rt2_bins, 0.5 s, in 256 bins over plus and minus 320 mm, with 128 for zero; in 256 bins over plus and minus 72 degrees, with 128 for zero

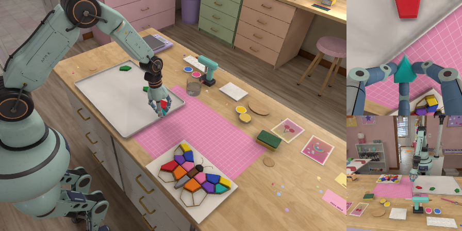R 484 -146 64, 5 -20 -98, 36 -91 20, 28, tips 0 -21 146, 19 11 146, -19 11 146. Base. Camera -36 -805 891, 47 52 -71, 76 -65 2

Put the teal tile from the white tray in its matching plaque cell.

0 110 77 126 120 127 122 232 128 128 128 128 128 128 128 128 128 128 128 128
